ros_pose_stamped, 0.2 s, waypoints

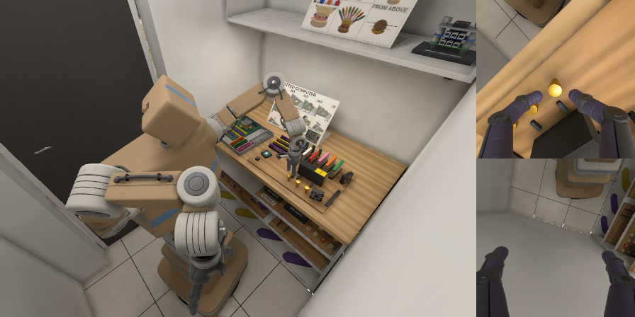R 405 -243 380, 0 0 -100, 0 100 0, 126, tips 0 -74 146, 0 74 147. L 352 439 79, 0 0 -100, -61 79 0, 35, tips 0 26 146, 0 -26 147. Base. Camera 560 -347 953, -40 59 -70, 84 54 -3
right_pose: {position: {x: 0.4049, y: -0.2428, z: 0.3795}, orientation: {x: 0.000, y: -1.000, z: 0.001, w: 0.001}}
right_gripper: {position: 0.1261}
right_thumb: {thumb_x: 0.0000, thumb_y: -0.0744, thumb_z: 0.1461}
right_index: {index_x: 0.0000, index_y: 0.0736, index_z: 0.1467}
left_pose: {position: {x: 0.3520, y: 0.4389, z: 0.0795}, orientation: {x: 0.321, y: -0.947, z: -0.001, w: 0.002}}
left_gripper: {position: 0.0352}
left_thumb: {thumb_x: 0.0000, thumb_y: 0.0262, thumb_z: 0.1461}
left_index: {index_x: 0.0000, index_y: -0.0256, index_z: 0.1466}
base: {forward: 0.0000, left: 0.0000, turn_left: 0.000}

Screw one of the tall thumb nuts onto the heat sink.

right_pose: {position: {x: 0.4045, y: -0.2425, z: 0.3797}, orientation: {x: 0.000, y: -1.000, z: 0.000, w: 0.001}}
left_pose: {position: {x: 0.3536, y: 0.4395, z: 0.0790}, orientation: {x: 0.319, y: -0.948, z: 0.000, w: -0.003}}
left_gripper: {position: 0.0357}
left_thumb: {thumb_x: 0.0000, thumb_y: 0.0267, thumb_z: 0.1462}
left_index: {index_x: 0.0000, index_y: -0.0262, index_z: 0.1469}
base: {forward: 0.0000, left: -0.0001, turn_left: 0.000}
